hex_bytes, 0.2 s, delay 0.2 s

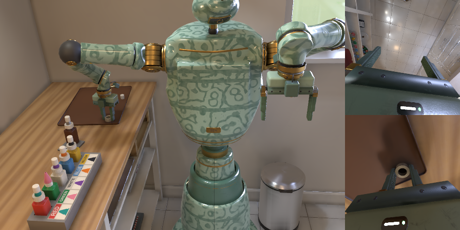R -359 847 1519, 0 100 0, 95 0 -33, 35. L 276 506 866, 0 100 0, 99 0 -12, 110. Base. Camera 1746, -3 49 87, 100 6 0

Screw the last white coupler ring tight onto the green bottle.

7F07F0745800800800BAD800800800800800800000800800800
